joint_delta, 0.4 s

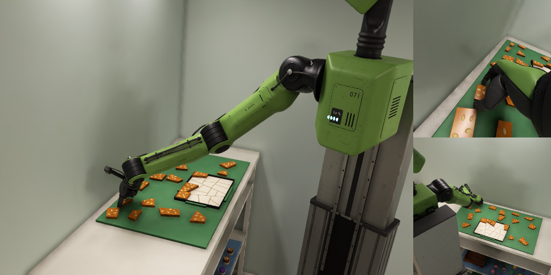R joints 13 41 52 -81 133, 348 -646 876, 18 -26 -95, -79 -61 2, 32, tips 14 15 124, 15 79 126, 6 43 75, -10 40 67. Torso joints 856. Base. Camera 1076 399 1618, -69 -63 -36, -69 72 7

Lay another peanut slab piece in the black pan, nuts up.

R500500498502500480t501505500i500491500m500500500r500500499 B500500500
